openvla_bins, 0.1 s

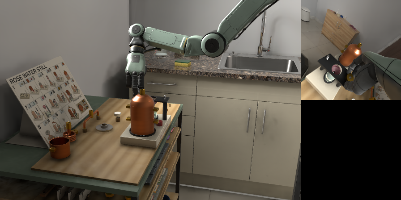R -47 -33 1555, -1 94 33, -9 33 -94, 24, tips 20 35 149, 31 78 150, 8 78 150, -13 49 79. Base. Camera 1504, 1 -94 -33

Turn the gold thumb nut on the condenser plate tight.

128 128 128 129 134 130 49 129 130 127 128 128 128 128 128 128 128 128 128 128 128 128
